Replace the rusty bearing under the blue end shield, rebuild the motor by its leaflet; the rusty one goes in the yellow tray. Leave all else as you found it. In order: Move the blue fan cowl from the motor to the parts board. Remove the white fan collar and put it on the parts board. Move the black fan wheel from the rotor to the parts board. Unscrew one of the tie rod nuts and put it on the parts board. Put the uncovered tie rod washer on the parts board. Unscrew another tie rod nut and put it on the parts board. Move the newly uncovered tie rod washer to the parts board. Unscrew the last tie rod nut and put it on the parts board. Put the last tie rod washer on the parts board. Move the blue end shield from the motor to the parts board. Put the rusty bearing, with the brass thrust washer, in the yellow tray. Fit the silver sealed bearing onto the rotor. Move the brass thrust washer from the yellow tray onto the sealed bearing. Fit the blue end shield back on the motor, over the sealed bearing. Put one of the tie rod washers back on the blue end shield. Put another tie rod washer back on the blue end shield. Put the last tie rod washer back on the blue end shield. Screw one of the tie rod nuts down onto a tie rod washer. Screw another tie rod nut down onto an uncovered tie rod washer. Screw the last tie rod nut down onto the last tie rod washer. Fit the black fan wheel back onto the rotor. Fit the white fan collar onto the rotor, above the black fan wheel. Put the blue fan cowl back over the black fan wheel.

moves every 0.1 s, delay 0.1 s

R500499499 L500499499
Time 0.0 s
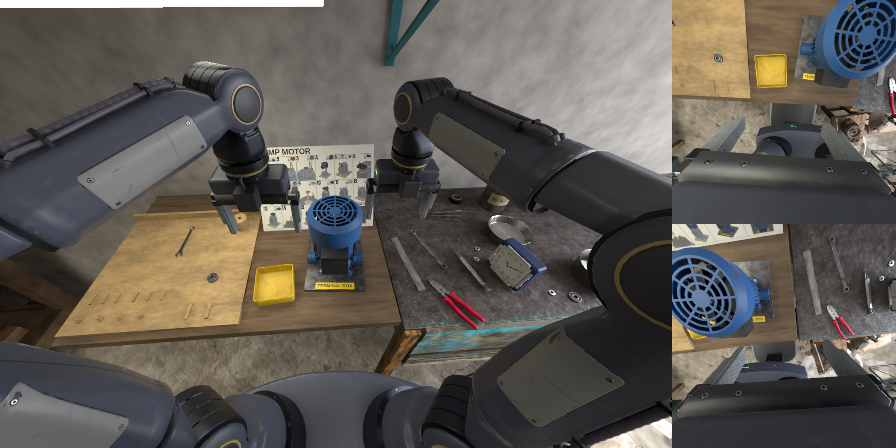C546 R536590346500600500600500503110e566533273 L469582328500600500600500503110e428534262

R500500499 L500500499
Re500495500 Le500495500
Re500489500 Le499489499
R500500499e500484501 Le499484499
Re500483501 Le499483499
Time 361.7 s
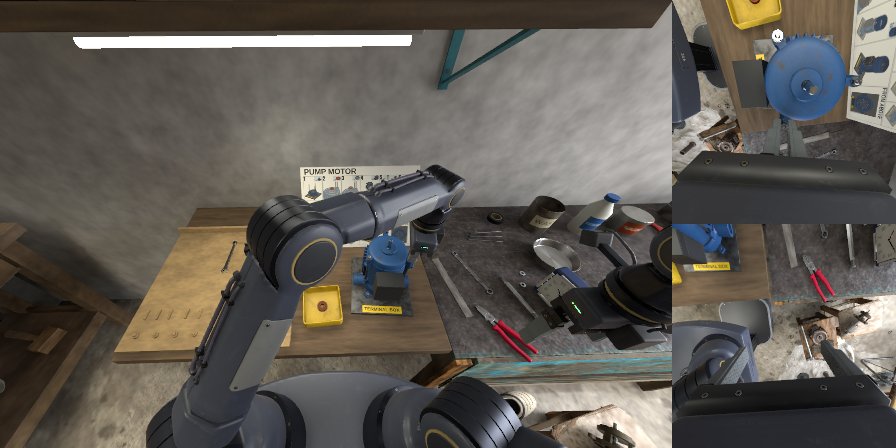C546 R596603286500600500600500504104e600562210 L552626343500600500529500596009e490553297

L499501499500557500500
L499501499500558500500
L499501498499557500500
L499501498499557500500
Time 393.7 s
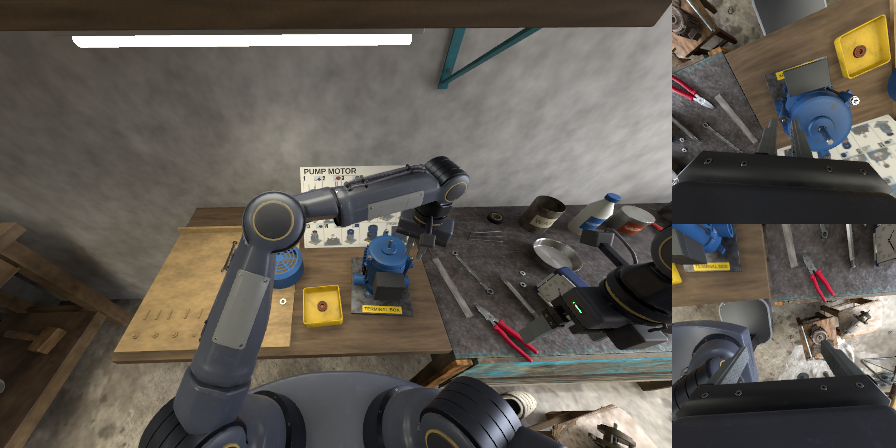C546 R596602286500600500600500504104e600562210 L551618343500600500408499539018e477567317

L466470511500475500500e475486498
L452487516500465500500
L445500519500459500500
L446504518500458500500
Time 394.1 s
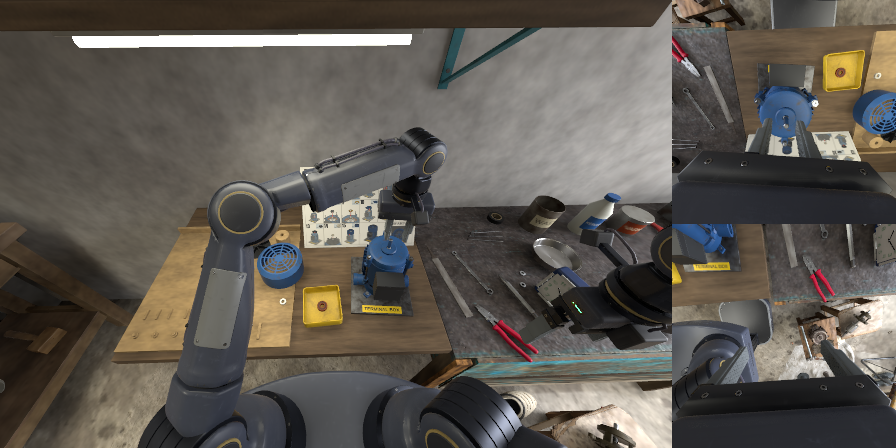C546 R596602286500600500600500504104e600562210 L534611349500600500400500494033e463560317

L447509518500458500500
L446513518500457500500
L448518518499458500500
L450521517500459500500e469497495
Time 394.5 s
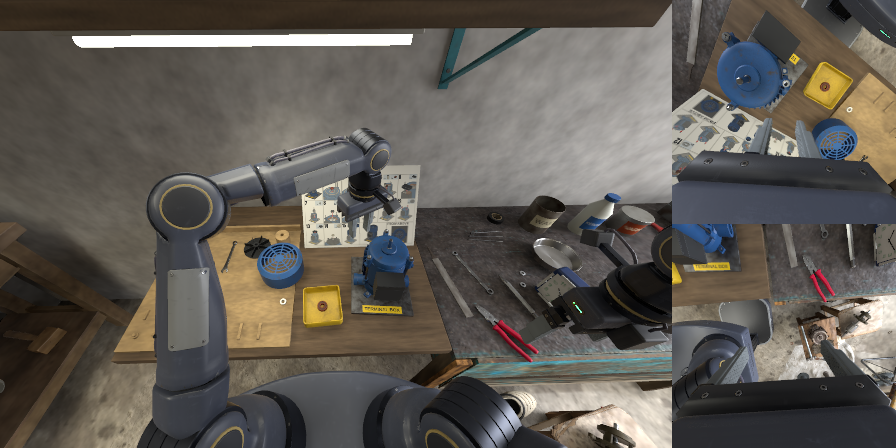C546 R596602286500600500600500504104e600562210 L513616357500600500422500438033e447556314

L450523517500458500500e471498495
L449523517500457500500e473498494
L449523517500458500500
L451523517500459500500
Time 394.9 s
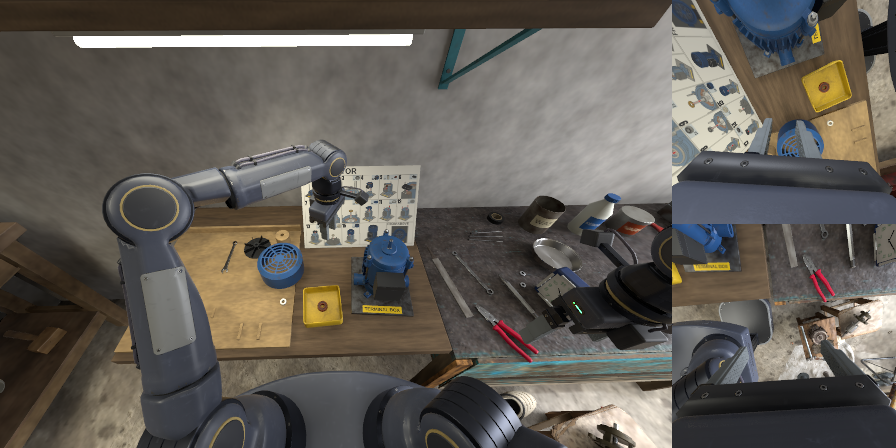C546 R596602286500600500600500504104e600562210 L492626364500600500471500404033e436555311

L451523517500459501500
L450524517500458501500
L450523516500459500500
L450523517500458500500
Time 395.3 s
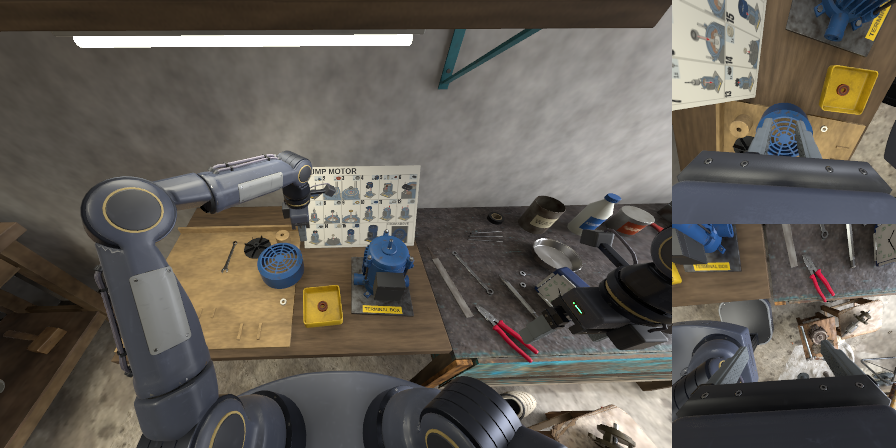C546 R596602286500600500600500504104e600562210 L475635370500600500522500403033e431556310

L450523517500458500500
L450524517500458500500
L450523517501458500500
L451523517501459500500
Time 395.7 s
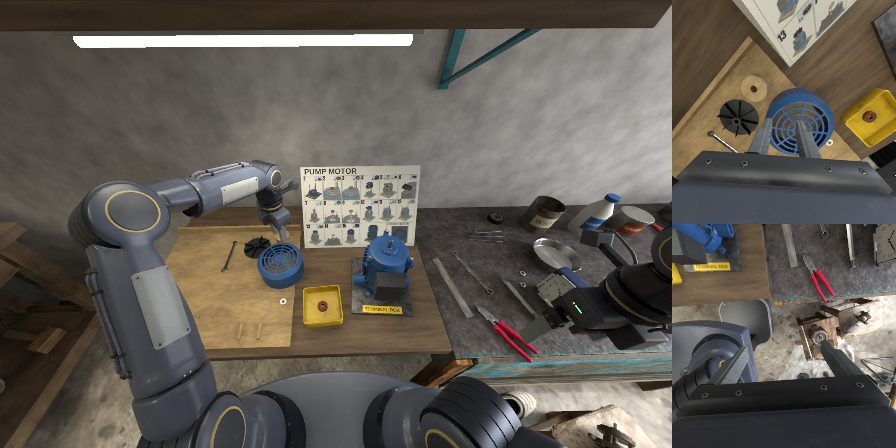C546 R596602286500600500600500504104e600562210 L451646379501600500579499439033e425559311

L451523517500459500500e489516509
L452524517500460501500e489519511
L459526514500466501500
L469528510501474500500
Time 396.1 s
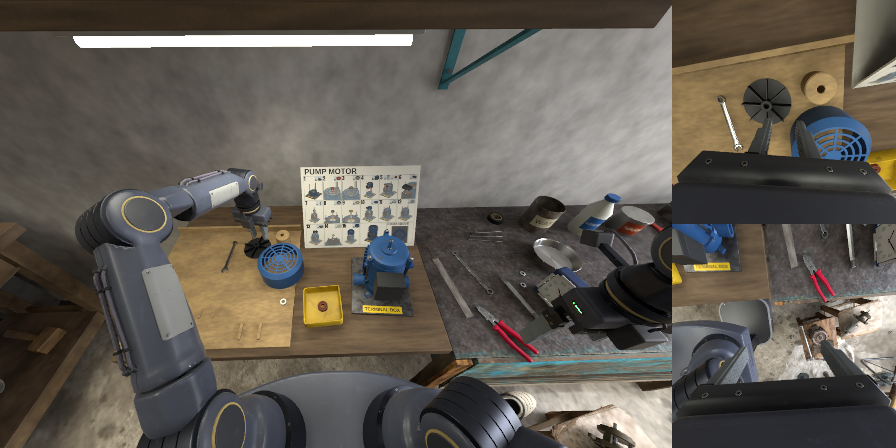C546 R596603286500600500600500504104e601562210 L432657386500600499600500490033e421567315

L483524505501485500500
L493518501
L500510499
hold
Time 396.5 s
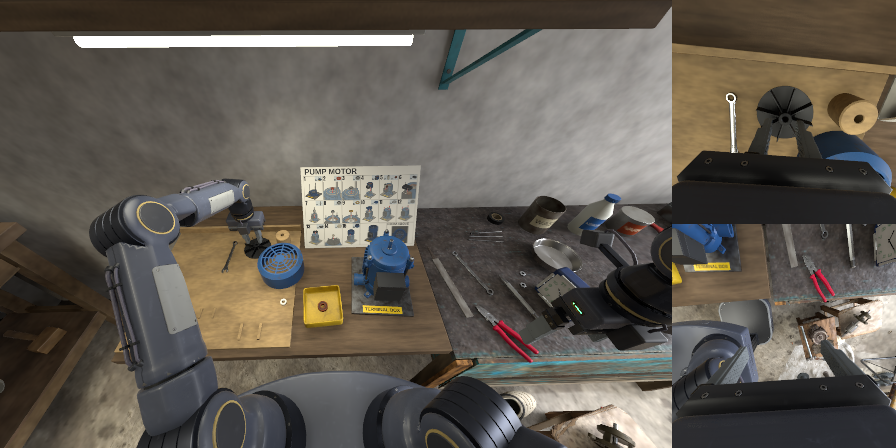C546 R596603286500600500600500504104e600562210 L428665387500600500600500504033e420571318

hold
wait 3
L501499500
hold
hold
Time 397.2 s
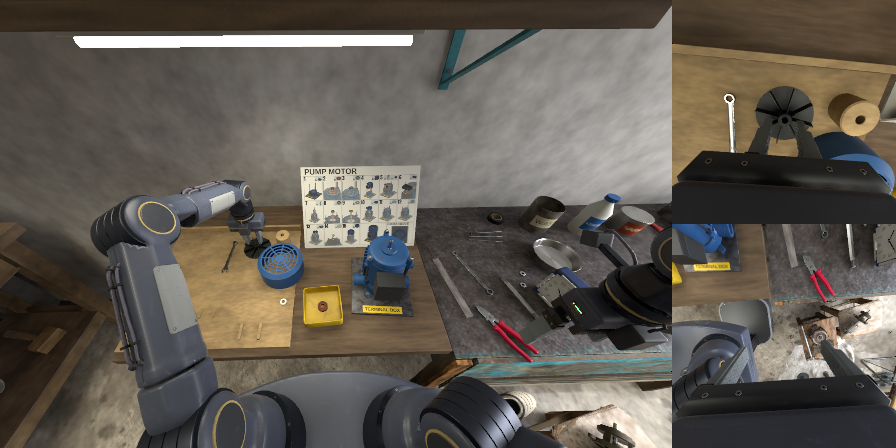C546 R596603286500600500600500504104e600562210 L428665387500600500600500503033e420571318

hold
L501506499
L501511500
L501512500
L500508500
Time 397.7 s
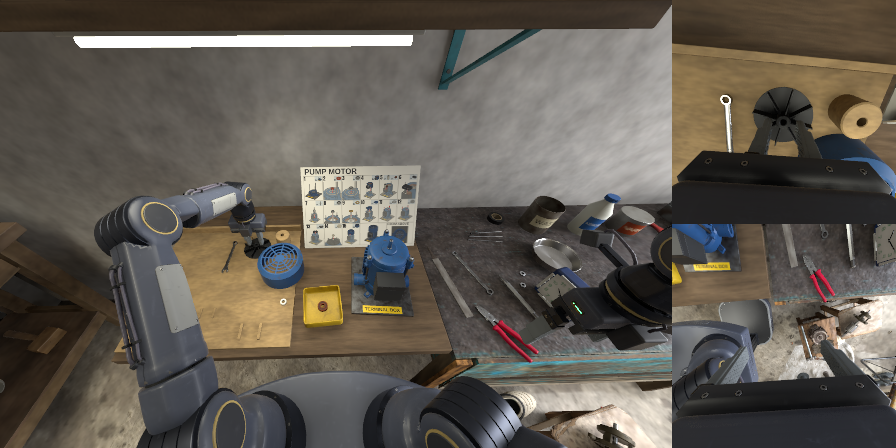C546 R596603286500600500600500504104e600562210 L429668388500600500600500503033e420573319

hold
hold
hold
L499501499499500500495
hold
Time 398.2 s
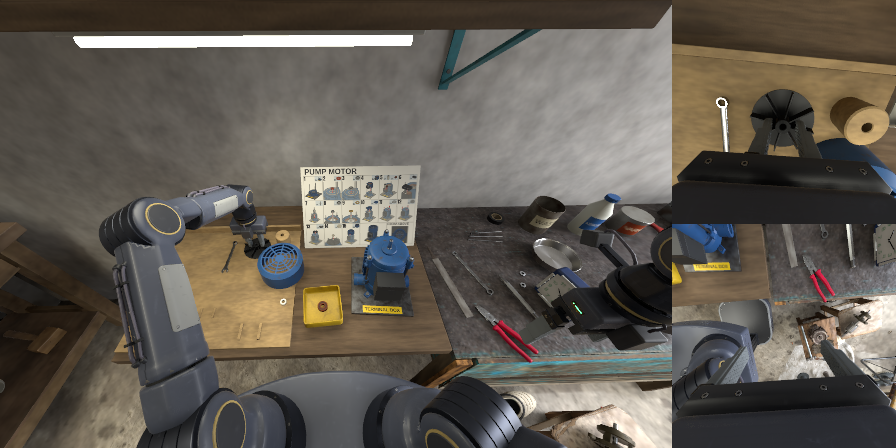C546 R596603286500600500600500504104e600562210 L429670388500600500600500503033e420574320

hold
hold
L500501499500500500495
hold
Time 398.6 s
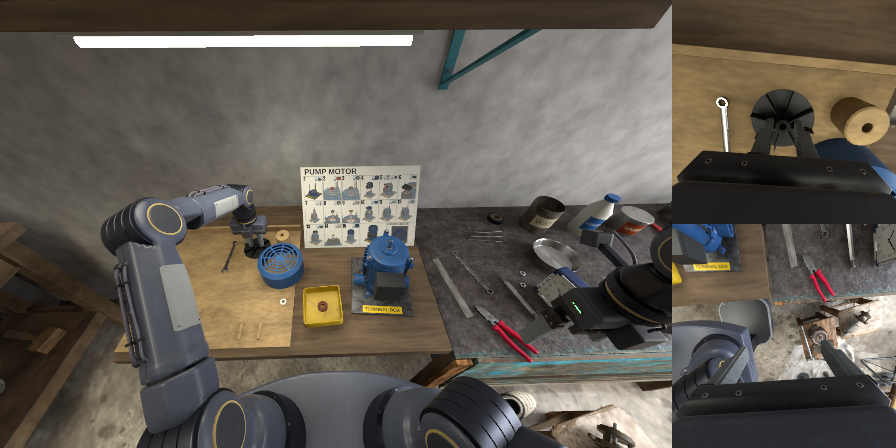C546 R596603286500600500600500504104e600562210 L428670388500600499600500503024e420574320

L500501499500500500495
hold
L500501499500500500495
hold
L500501499500500500495
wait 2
L500490499501500500490
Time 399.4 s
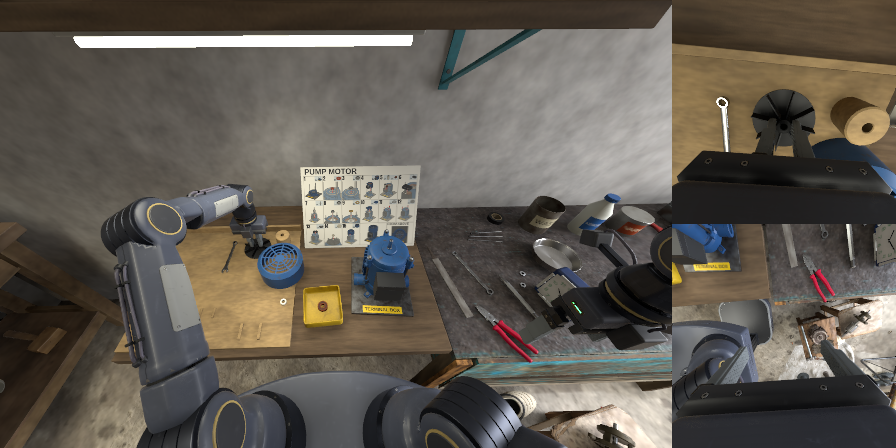C546 R596603286500600500600500504104e600562210 L428670388500600499600500503021e420574320

L500478499
L501461499
L504451498
L515451494499502500500
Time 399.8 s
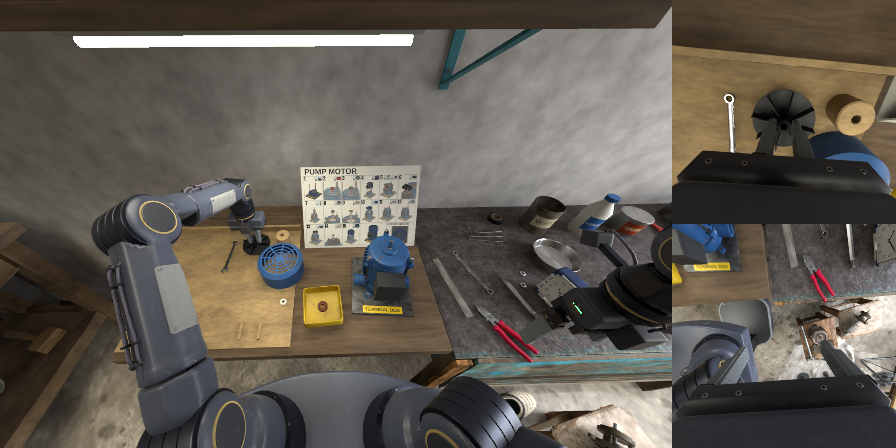C546 R596602286500600500600500504104e601562210 L429659388500600500600500503021e421567315

L528458490499505500500
L540468486500507500500
L548474483500508500500
L549478482500508500500
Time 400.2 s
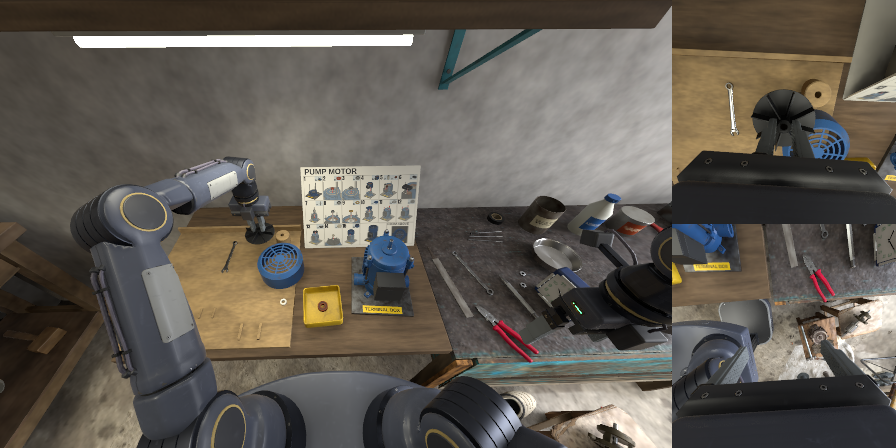C546 R596603286500600500600500504104e600562210 L442643383500600500600500496021e427558310

L549478482500508499500
L550478482500509499500
L549478482499509500500e514492496
L548478483499508500500
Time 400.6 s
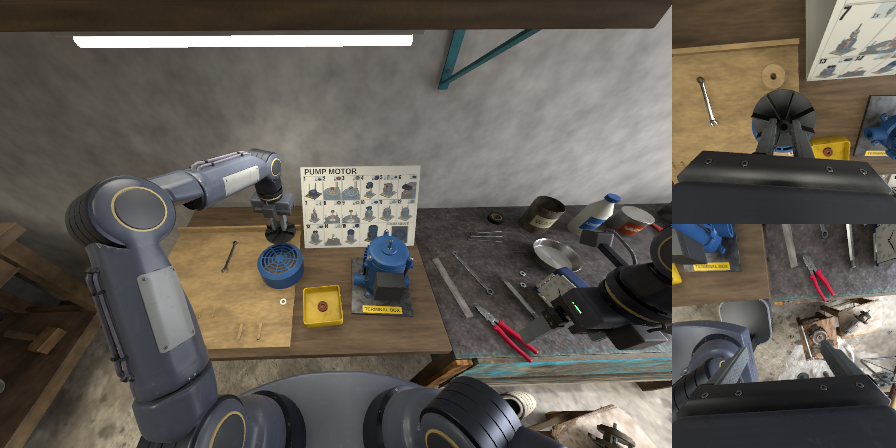C546 R596603286500600500600500504104e600562210 L463634377500600500599500483021e433553308

L548479482500508500500
L549479482500508500500
L549478482500508500500
L549478482500508499500
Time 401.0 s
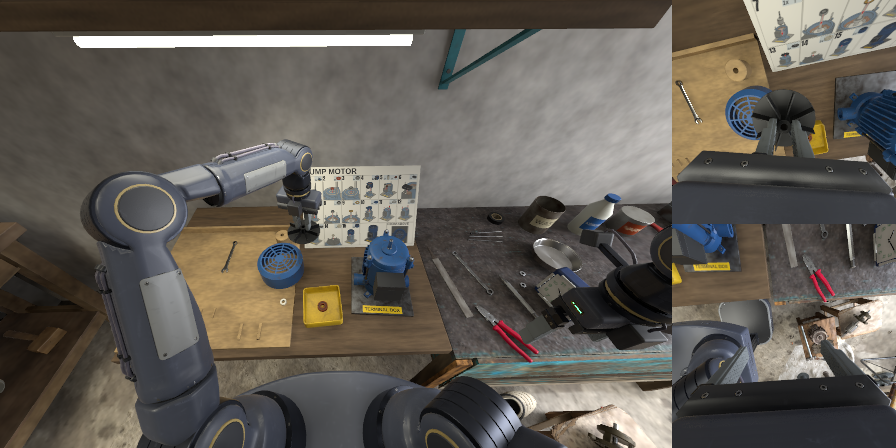C546 R596603286500600500600500504104e600562210 L483625370499600500596500472021e441550307

L549478482500509499500
L548479483500509500500
L549478482500508500500
L549478482500508500500
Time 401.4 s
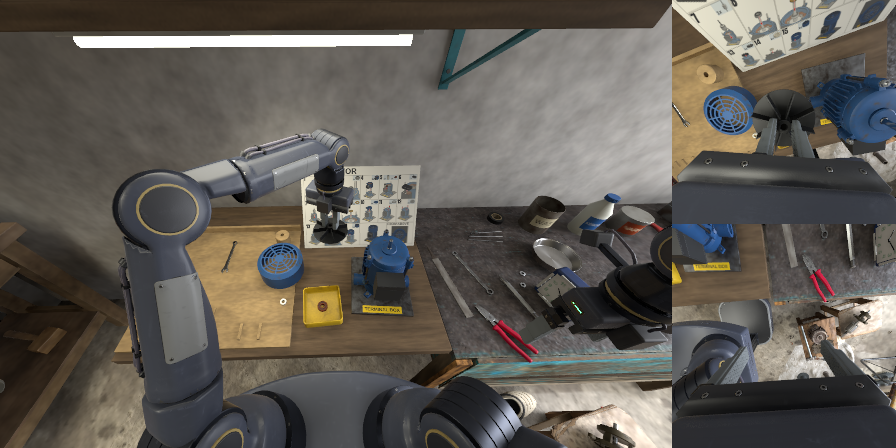C546 R596603286500600500600500504104e600562210 L504617363500600500592500461021e452549307

L549479482500508500500
L549483482500508499500
L550487481500509499500
L546493483500508500500
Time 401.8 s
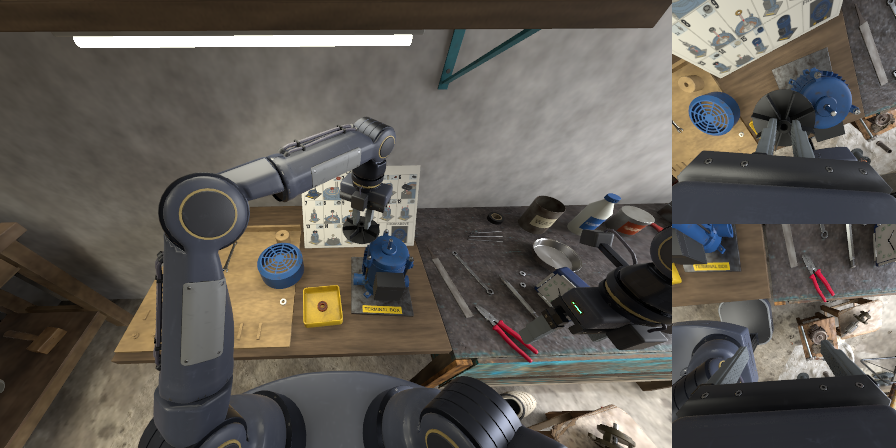C546 R596603286500600500600500504104e600562210 L525609356500600500587500450021e465551307

L540500485500506500500
L526507490500504500500
L511512495
L502509499
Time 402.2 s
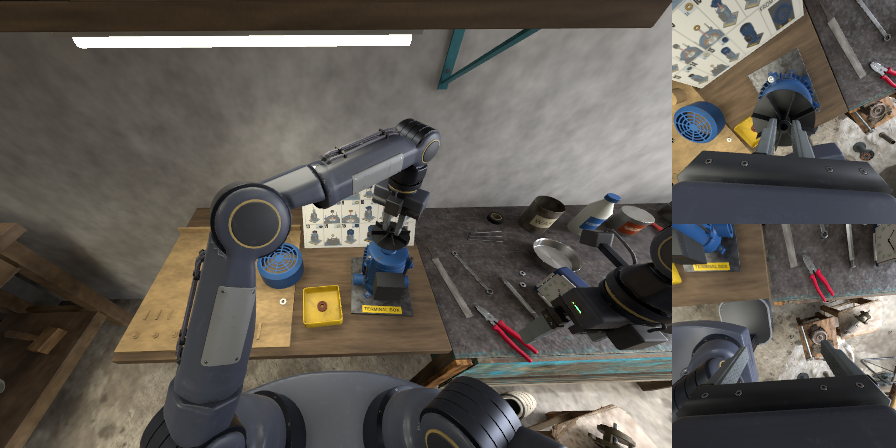C546 R596603286500600500600500504104e600562210 L539610351499600499582500443021e474554308

L499503499500500499500
hold
hold
hold
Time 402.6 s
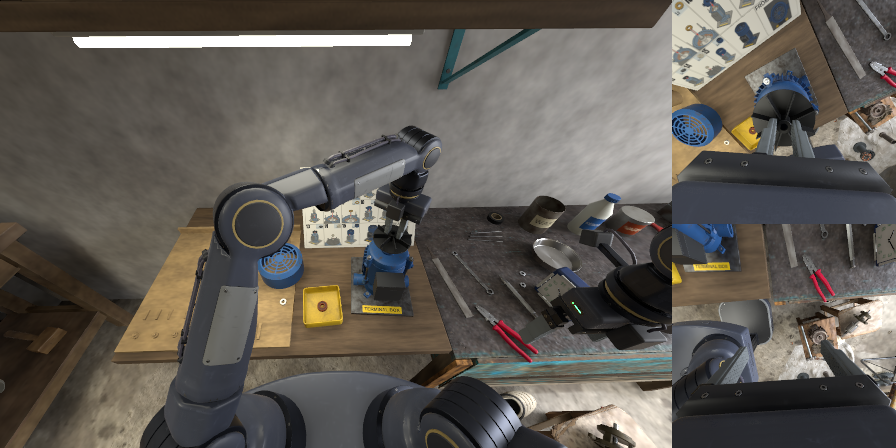C546 R596603286500600500600500504104e600562210 L539611351500600499582500443021e474554308

hold
hold
L498500499
hold
L498499499
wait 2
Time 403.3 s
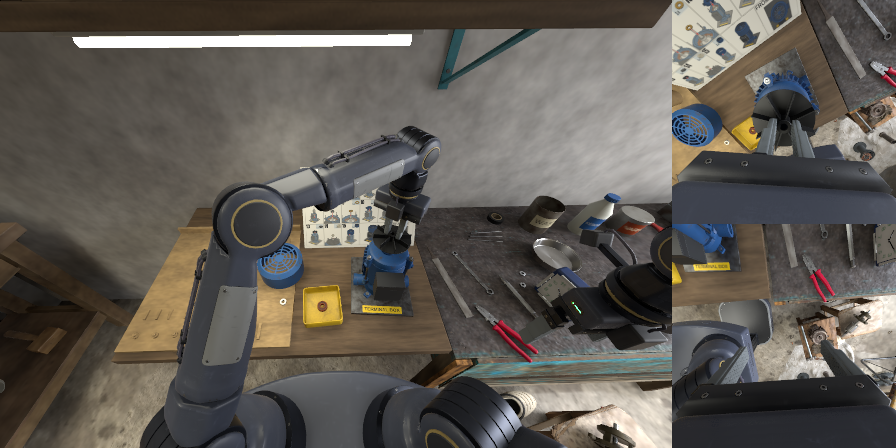C546 R596603286500600500600500504104e600562210 L539612351500600499582500443021e474554308

L499502499501500500500
L499504499
L499504499e498503503
L499504499
